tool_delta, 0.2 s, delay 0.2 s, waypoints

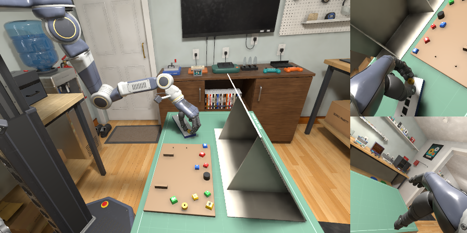R -226 221 105, 56 77 -32, 67 -64 -38, 96, tips 15 -12 123, 21 106 124, 4 106 125, -13 107 122, -28 104 102. L 30 437 644, -1 100 0, -86 -1 51, 19, tips 15 -30 124, 24 -64 126, 6 -64 126, -10 -40 65, -21 -39 57. Base. Camera 471, -4 49 87, 100 7 0

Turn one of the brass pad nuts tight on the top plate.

R500500500500499501500t500500500i500500500m500500500r500500500 L503498500500499405501t500500500i500500500m500501500r500500501l500500503 B500500500
